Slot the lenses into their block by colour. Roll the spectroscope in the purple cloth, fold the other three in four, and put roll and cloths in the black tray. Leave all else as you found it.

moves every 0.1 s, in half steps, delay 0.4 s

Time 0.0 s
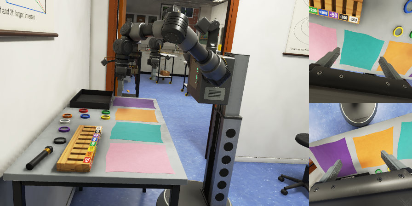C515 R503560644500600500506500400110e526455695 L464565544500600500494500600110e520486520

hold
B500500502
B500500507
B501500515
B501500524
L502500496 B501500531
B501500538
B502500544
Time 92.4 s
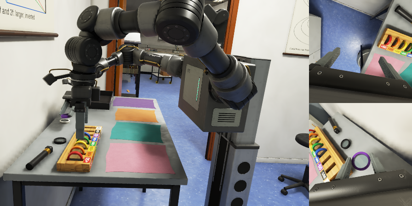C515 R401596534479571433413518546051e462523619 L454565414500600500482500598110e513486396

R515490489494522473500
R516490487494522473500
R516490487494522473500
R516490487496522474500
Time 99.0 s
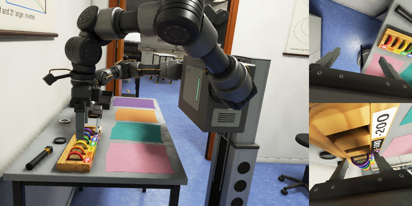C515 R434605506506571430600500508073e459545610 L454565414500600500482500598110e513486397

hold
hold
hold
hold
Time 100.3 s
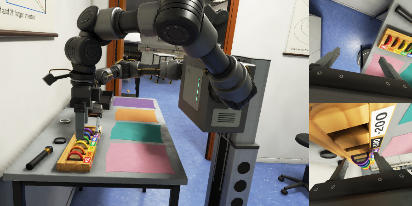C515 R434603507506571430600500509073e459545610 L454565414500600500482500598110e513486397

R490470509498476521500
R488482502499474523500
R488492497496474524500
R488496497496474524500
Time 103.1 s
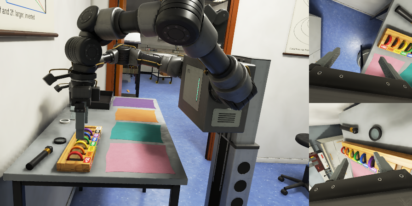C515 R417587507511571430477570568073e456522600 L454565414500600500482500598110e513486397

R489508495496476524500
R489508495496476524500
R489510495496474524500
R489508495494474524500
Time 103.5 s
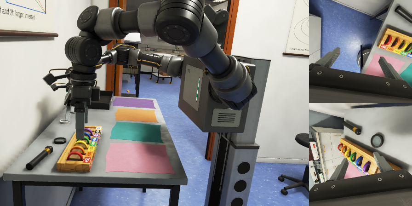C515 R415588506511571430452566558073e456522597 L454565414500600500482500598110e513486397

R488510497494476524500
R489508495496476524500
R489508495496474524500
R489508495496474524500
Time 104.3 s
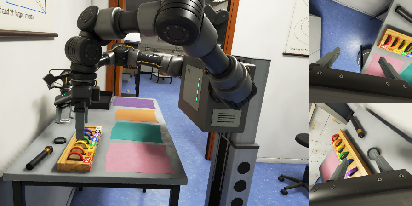C515 R410592504513571430415543528073e455522590 L454565414500600500482500598110e513486397

R491512492496474524500
R492518492496476524497
R496528490495476522500
R497538488495476522495
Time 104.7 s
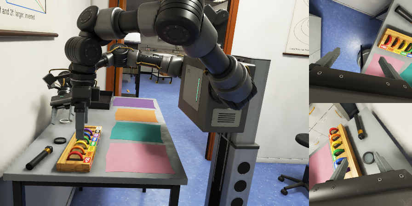C515 R407594503513571430404527510073e454523586 L454565414500600500482500598110e513486397

R499548487497480518497
R501550487496484516500
R504548491498490510500
R502538494
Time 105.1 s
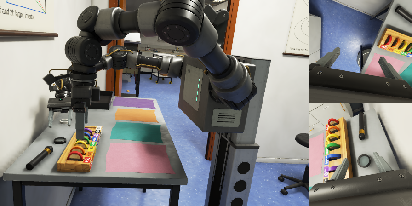C515 R406599501514571431401510490067e454526582 L454565414500600500482500598110e513486397

R501524498499500502500
R499514502
R499510502
R500508500
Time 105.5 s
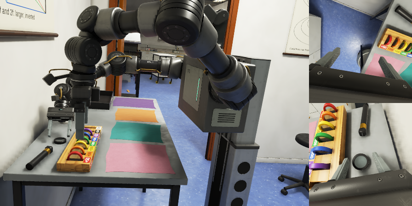C515 R406610499515571431402500480067e454534577 L454565414500600500482500598110e513486397

R503506499
hold
hold
hold
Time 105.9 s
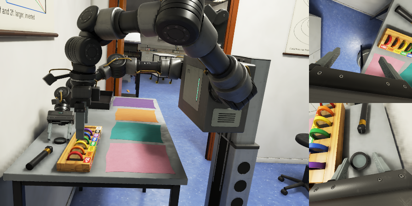C515 R406613499514571431402500480067e454537576 L454565414500600500482500598110e513486397

R500500500500500500495
hold
R500500500
R500500500500500500495
R500500500500500500495
R500500500500500500495
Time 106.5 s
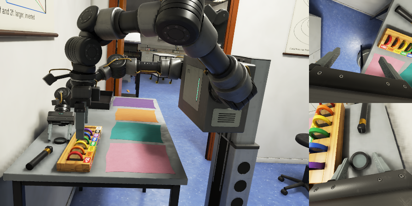C515 R406613499514571431402500480067e454537576 L454565414500600500482500598110e513486397

R500498500500500500495
R500498500500500500495
R500500500500500500495
hold
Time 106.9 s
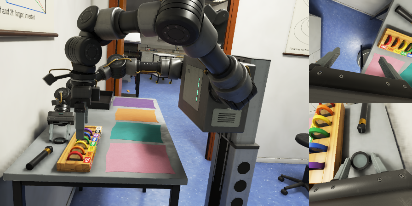C515 R406613499514571431402500480055e454537576 L454565414500600500482500598110e513486397

R502500501500500500495
hold
hold
hold
R499484502
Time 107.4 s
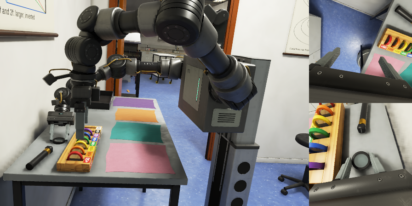C515 R406613499514571431402500480050e454537576 L454565414500600500482500598110e513486397

R499466502501502498500
R499448506501506494500
R498440510502510490500
R498442514504514484500
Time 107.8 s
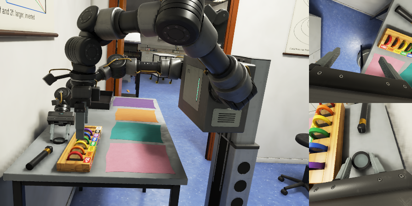C515 R406613499514571431402500480050e454537576 L454565414500600500482500598110e513486397

R502452516504520480500
R504462517503524477500
R505474513504524476500
R508482512504524476500
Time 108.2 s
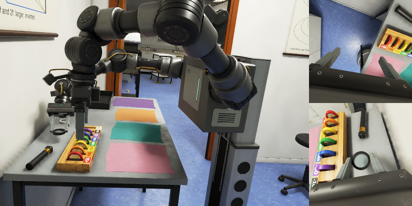C515 R405602500514571431401506486050e454530579 L454565414500600500482500598110e513486397

R511488509506524476500
R511490509506526476500
R511492509504526476500e501504522
R511490509504524476500e501506524
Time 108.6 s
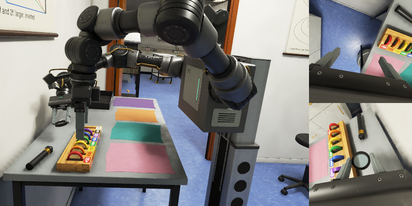C515 R406595503514570430403523503050e454524584 L454565414500600500482500598110e513486397

R511492511504524476500
R513492510506524476500
R511490509506526476500
R512490507504526476500
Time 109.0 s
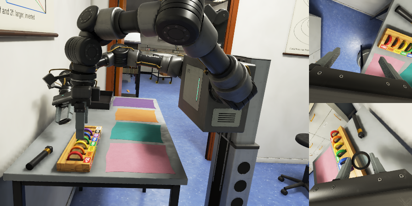C515 R409593505513570430411540523050e455524589 L454565414500600500482500598110e513486397

R511492509504526476500
R512492512504524476500
R511490511503524477500
R511490509505524478500
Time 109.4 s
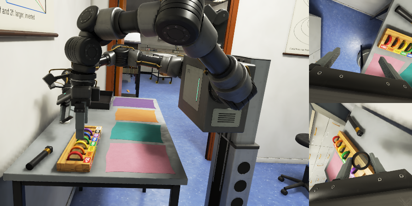C515 R411591507513570430426553540050e455524594 L454565414500600500482500598110e513486397

R514490508506524476500
R511490509504526476500
R511492509504526476500
R511492511504524476500
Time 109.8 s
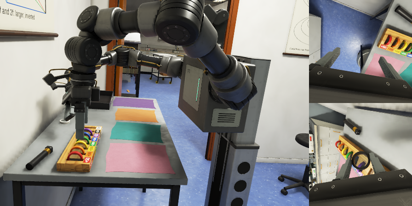C515 R414589510512570429445564554050e456524599 L454565414500600500482500598110e513486397

R511492509504524476500
R511494509504526476500
R511494509506526476500
R511498509504524476500
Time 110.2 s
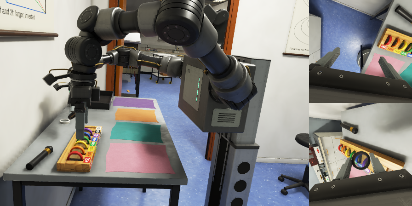C515 R416587511511570430469570565050e457525603 L454565414500600500482500598110e513486397

R511500509504524476500
R511502509504526476500
R511502509503526477500
R511502509501524477500
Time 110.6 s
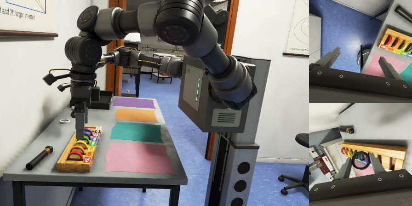C515 R418586513510571430495571570050e458526607 L454565414500600500482500598110e513486397

R511502509502524475500
R511500509504526476500
R511502509504524476500
R511502509504524476500e502504516
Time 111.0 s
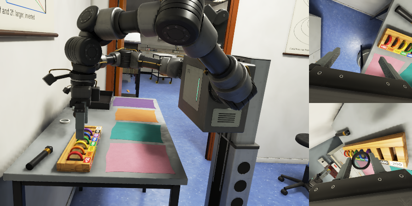C515 R421586515509570429521568570050e459528610 L454565414500600500482500598110e513486397

R511502509503526477500e506506518
R511502509503526477500e506508518
R511502509502524475500e505512513
R511502509502524475500e505512513
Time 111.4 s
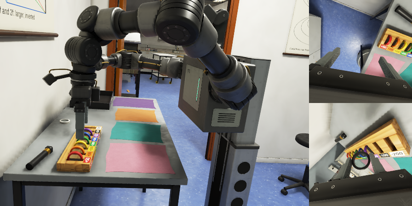C515 R423587517509570429546560566050e459531614 L454565414500600500482500598110e513486397

R511502509504524476500e503510512
R511502509504526476500e505510513
R511502509503526477500e506508516
R511502509503524477500e505508513
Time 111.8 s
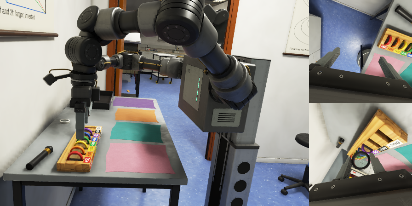C515 R426587519508570429568548555050e461533617 L454565414500600500482500598110e513486396

R511504509504524476500e504506510
R510504507502526475500
R511504505501526477500
R512512497504524476500
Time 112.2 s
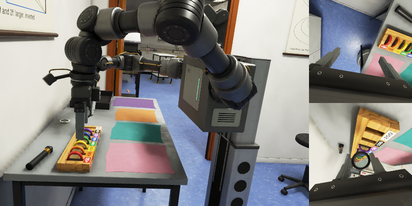C515 R428588521507570429585533542050e462535620 L454565414500600500482500598110e513486396

R512522488503524477500
R509534480502520481500
R507540479502516486500
R505540483500512489500
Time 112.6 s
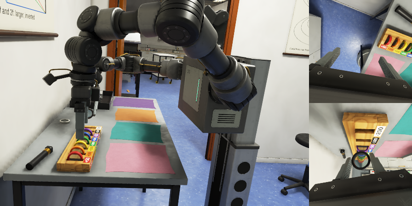C515 R430589523506570429596516524050e463537622 L454565414500600500482500598110e513486397

R503532488501506494500
R502518496
hold
hold
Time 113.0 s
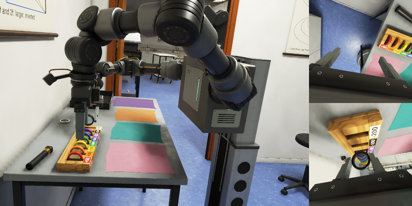C515 R432597518506571430599502511050e462542620 L454565414500600500482500598110e513486397

hold
R502500501500502500500
R502504501
R500508500
R500508500
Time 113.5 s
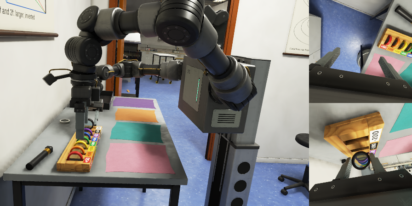C515 R432600518506571430600501509050e462545619 L454565414500600500482500598110e513486397

R503506499
R502506501
R500506500
R500506500
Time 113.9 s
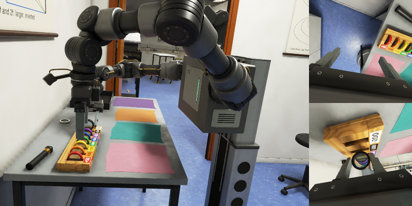C515 R432601518506571430600500508050e462546619 L454565414500600500482500598110e513486397

R500506500
R500506500
R500506500
R502506501
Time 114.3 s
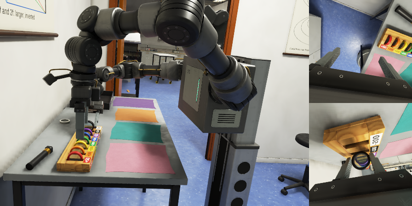C515 R433603518506571429600501509050e462547619 L454565414500600500482500598110e513486397

R502504501
R500504500
R500504500
hold
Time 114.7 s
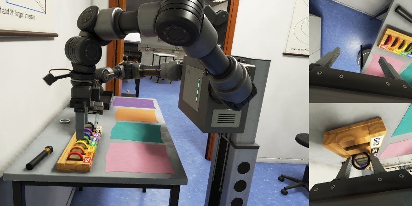C515 R432604518506571429600501509050e462547619 L454565414500600500482500598110e513486397

hold
hold
R500500500500500500522
hold
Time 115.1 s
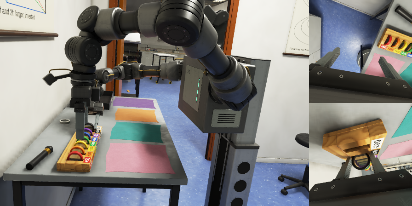C515 R433605518506571429600500509050e462548619 L454565414500600500482500598110e513486397

hold
hold
hold
hold
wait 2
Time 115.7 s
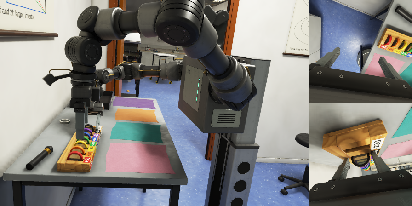C515 R433605518506571430600500509071e462548619 L454565414500600500482500598110e513486397

R499484506
R499466513
R496450520499496506500
R492442523501494513500e505460519
R487444525502492520500e505456519
R485454526502488525500e508460521
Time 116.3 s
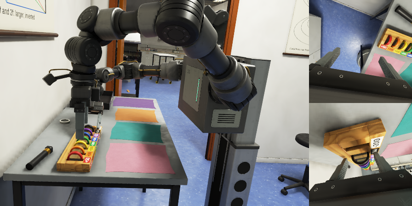C515 R432603518506571429600501508072e463547619 L454565414500600500482500598110e513486397

R481472524505486528500
R479486524507486529500
R478492521507484529500
R478496521509484530500
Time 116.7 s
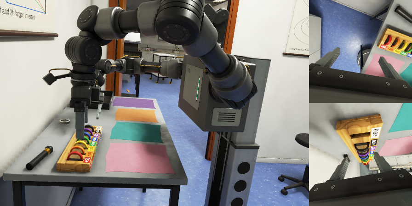C515 R430591523501572430598512514072e464540623 L454565414500600500482500598110e513485396

R478496521509486530500
R478498521509486530500
R478496521509486530500
R478496521508486532500
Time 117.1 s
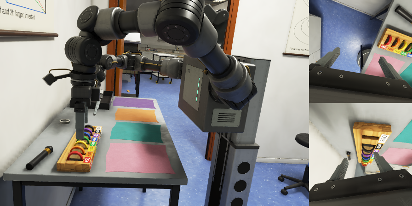C515 R426588528493575434591532526072e465535626 L454565414500600500482500598110e513486397

R478496521508486532500
R478496521509486530500
R476496520509486530500
R476496520509486530500
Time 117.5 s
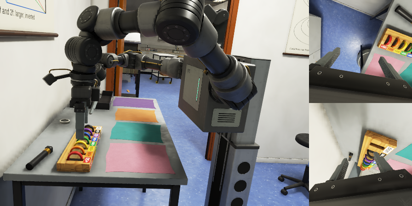C515 R421587533483576438579549538072e466532628 L454565414500600500482500598110e513486397

R478496521509486530500
R478496521509486530500
R481500520510486528500
R479502519513486525500
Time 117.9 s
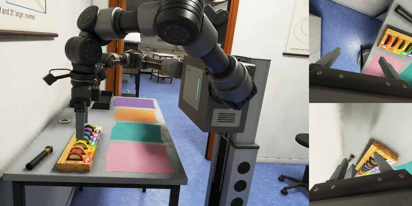C515 R416587538472575440561562549072e468531631 L454565414500600500482500598110e513486397

R477506523518486523500
R477508523521486522500e499486497
R480512522524486521500e499484497
R480510522524486521500
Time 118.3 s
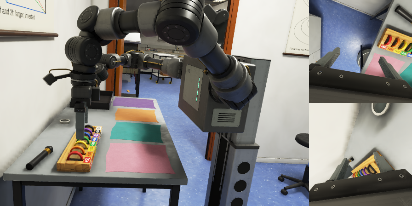C515 R412587542462572442541569560072e470532634 L454565414500600500482500598110e513486397

R479510524524486521500
R479512524524486519500
R479512524524486519500
R480512522524486521500
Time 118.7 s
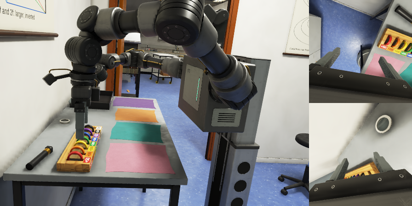C515 R407588547456575450522563574072e470529634 L454565414500600500482500598110e513486397

R480510522524486521500
R480510522524486521500
R479510524524486521500
R479512524524486519500
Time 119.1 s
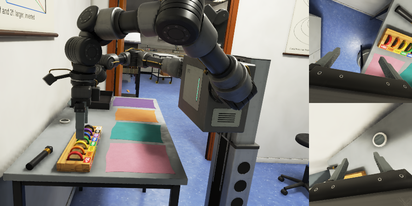C515 R402591552450576459505550586072e469528633 L454565414500600500482500598110e513486397

R477512523524486519500
R477516518524486519500
R479526515524486519500
R478538510523488516500e489510485
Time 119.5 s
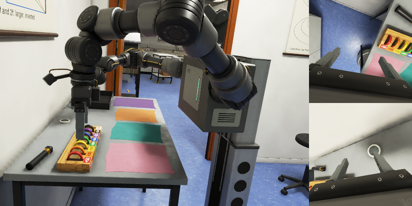C515 R398593557442574466489533594072e469528632 L454565414500600500482500598110e513486397

R479548504521490511500
R482554501518492510500
R489552500510496507500
R496540498506498502500
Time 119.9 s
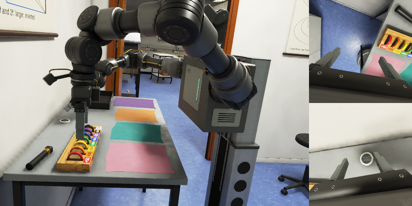C515 R393598561435572473475513596072e468530631 L454565414500600500482500598110e513486397

R498524499
R500514500
R500510500
R500510500
